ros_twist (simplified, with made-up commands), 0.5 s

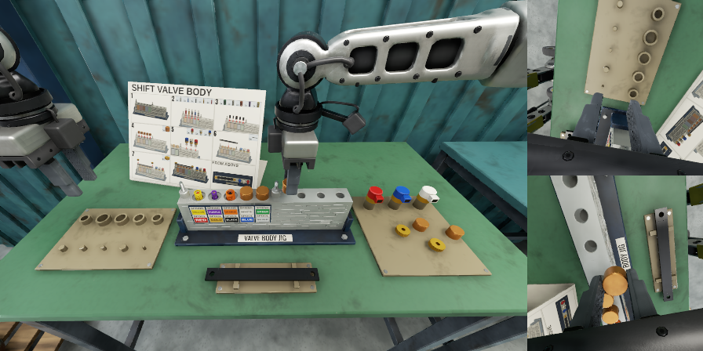R 411 -103 177, -1 0 -100, -99 13 1, 28. L 436 275 200, 1 0 -100, 99 -12 1, 30. Base. Head -8 40. Camera 125 -11 441, 76 -10 -64, -13 -99 0

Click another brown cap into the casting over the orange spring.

right_twist: {linear: {x: 0.067, y: 0.181, z: -0.024}, angular: {x: 0.00, y: 0.00, z: 0.00}}
right_gripper: {position: 0.018}
left_twist: {linear: {x: 0.000, y: 0.000, z: 0.000}, angular: {x: 0.00, y: 0.00, z: 0.00}}
left_gripper: {position: 0.030}
cmd_vel: {linear: {x: 0.000, y: 0.000}, angular: {z: 0.000}}
head: {pan: 0.00, tilt: 0.00}
